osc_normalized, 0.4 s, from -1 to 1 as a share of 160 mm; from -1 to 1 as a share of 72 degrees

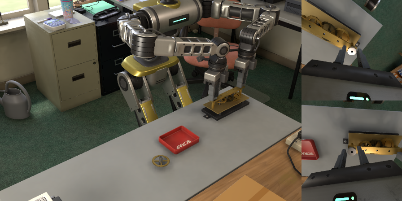R 420 -81 873, 0 0 -100, -28 96 0, 33. L 420 87 874, 0 0 -100, -31 95 -1, 33. Base. Camera 1232 -1039 1634, -66 52 -54, 62 79 0

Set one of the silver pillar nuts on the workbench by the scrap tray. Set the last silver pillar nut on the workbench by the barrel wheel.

[0.000, 0.000, 0.000, 0.001, 0.000, -0.479, 0.99, 0.000, 0.000, 0.000, 0.004, -0.004, -0.475, 0.99, 0.000, 0.000, 0.000]
